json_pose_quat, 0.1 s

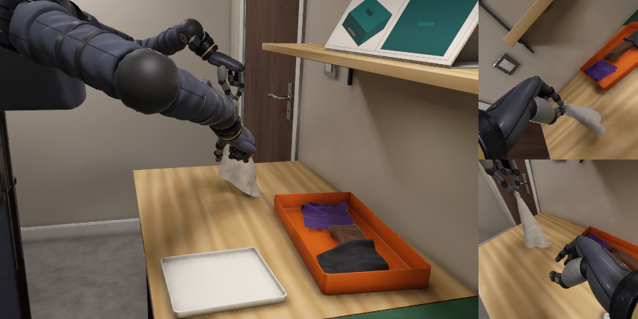R 470 -58 192, -25 56 -79, 92 40 0, 12, tips 15 27 124, 15 66 126, 7 43 74, -10 40 66, -22 39 60. L 535 172 306, 13 -2 -99, -97 22 -13, 0, tips 16 -40 123, 18 -53 124, 7 -45 63, -10 -43 56, -22 -42 51. Base. Camera 265 -1173 520, 20 94 -28, 98 -20 2
{"right": {"position": [0.470, -0.058, 0.192], "rotation": [0.275, -0.518, -0.791, -0.177], "gripper": 0.012, "thumb": [0.015, 0.027, 0.124], "index": [0.015, 0.066, 0.126], "middle": [0.007, 0.043, 0.074], "ring": [-0.010, 0.040, 0.066], "little": [-0.022, 0.039, 0.060]}, "left": {"position": [0.535, 0.172, 0.306], "rotation": [0.041, -0.624, 0.779, -0.049], "gripper": 0.000, "thumb": [0.016, -0.040, 0.123], "index": [0.018, -0.053, 0.124], "middle": [0.007, -0.045, 0.063], "ring": [-0.010, -0.043, 0.056], "little": [-0.022, -0.042, 0.051]}, "base": [0.000, 0.000, 0.000]}

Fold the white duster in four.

{"right": {"position": [0.470, -0.057, 0.192], "middle": [0.007, 0.042, 0.073], "ring": [-0.010, 0.041, 0.066], "little": [-0.021, 0.039, 0.060]}, "left": {"position": [0.516, 0.162, 0.320], "rotation": [0.043, -0.614, 0.787, -0.053], "thumb": [0.017, -0.057, 0.116], "index": [0.020, -0.039, 0.118], "middle": [0.006, -0.045, 0.063], "little": [-0.021, -0.042, 0.051]}}
